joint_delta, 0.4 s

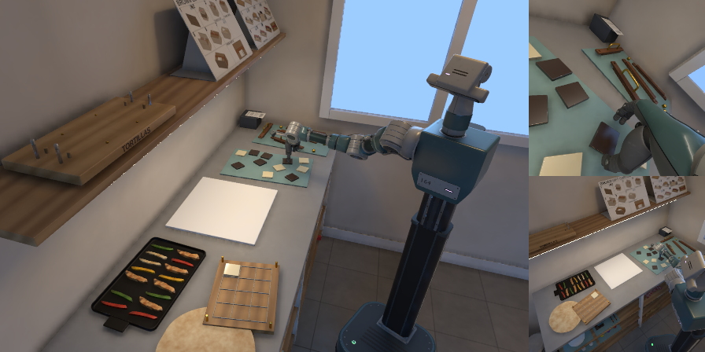R joints -44 37 79 65 16 -77 71, -122 -779 42, 1 1 -100, -79 -62 -1, 62, tips 15 8 124, 24 85 126, 6 85 125, -10 40 66, -22 39 59. Torso joints 795. Base. Camera 1265 270 1009, -64 -56 -53, -67 74 3

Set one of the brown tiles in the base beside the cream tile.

R503499497501498500503501t500500500i500500500m500500500r500500500l501500500 B500500500
